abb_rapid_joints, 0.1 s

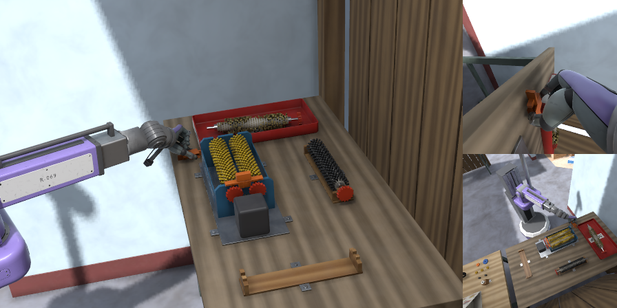R joints -5 85 65 38 -40 -106, 746 120 14, 69 -17 -71, 25 97 0, 18, tips 15 20 122, 15 69 123, 6 36 86, -9 31 78, -18 32 70. Torso joints 510. Base. Camera -60 -1506 1042, 44 75 -50, 83 -55 -8
MoveAbsJ [-4.6,85.4,64.6,37.8,-39.5,-106.4], vmax, fine, tool0;
g_MoveTo 17.6;
Set_thumb [15.0,20.0,122.3];
Set_index [15.0,69.0,123.0];
Set_middle [6.3,36.2,86.4];
Set_ring [-8.7,31.2,78.4];
Set_little [-18.3,32.3,70.3];
Set_torso [510.1];
Set_base [0.0,0.0,0.0];

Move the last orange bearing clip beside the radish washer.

MoveAbsJ [-4.6,85.5,64.5,37.8,-39.6,-106.4], vmax, fine, tool0;
g_MoveTo 0.0;
Set_thumb [17.0,39.2,116.8];
Set_index [18.0,50.5,119.0];
Set_middle [6.3,34.7,83.0];
Set_ring [-8.7,30.2,74.6];
Set_little [-16.4,31.3,66.4];
Set_base [0.0,0.2,0.0];
